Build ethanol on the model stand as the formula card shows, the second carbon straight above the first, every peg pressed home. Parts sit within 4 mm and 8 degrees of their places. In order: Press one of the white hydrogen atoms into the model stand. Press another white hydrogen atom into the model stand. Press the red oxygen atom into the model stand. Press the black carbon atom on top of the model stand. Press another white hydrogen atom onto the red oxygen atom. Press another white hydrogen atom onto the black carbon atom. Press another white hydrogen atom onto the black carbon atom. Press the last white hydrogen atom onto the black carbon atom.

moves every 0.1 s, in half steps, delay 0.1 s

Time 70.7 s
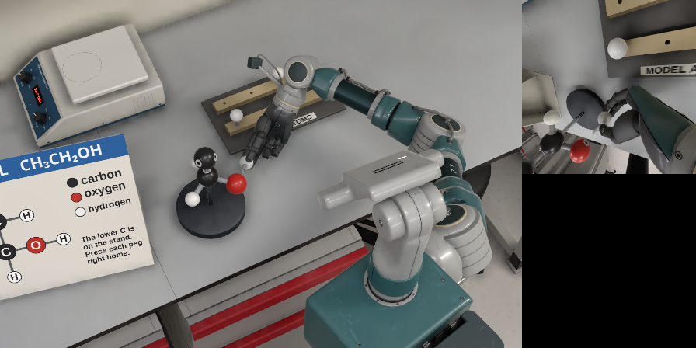C556 R484868504458517411483595527022t515528625i524567625m506565625r490542557l478542551e579835491

R499506487483504494500
R499504488486502496500
R500502491493502497500
hold
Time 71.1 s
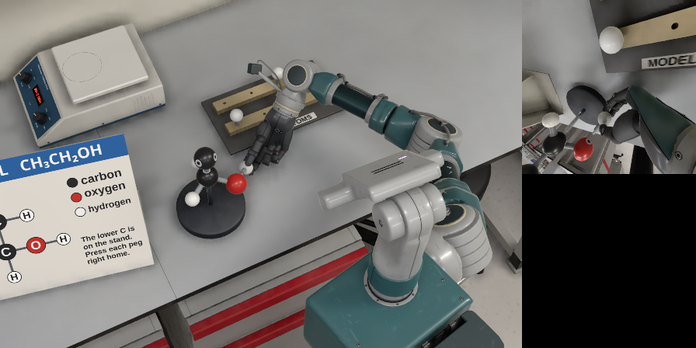C556 R484868502456510411487598518022t515528625i524567625m506565625r490542557l478542551e578836491

R500500496500500500500
hold
hold
hold
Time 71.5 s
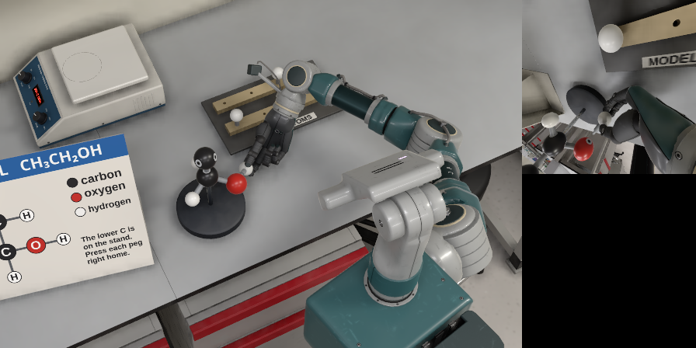C556 R484869501456510411487598517022t515528625i524567625m506565625r490542557l478542551e578836491

hold
R501498498
R500498500
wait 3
R499496487496500500500t502512497i499493498m500495498r500500501l501499501
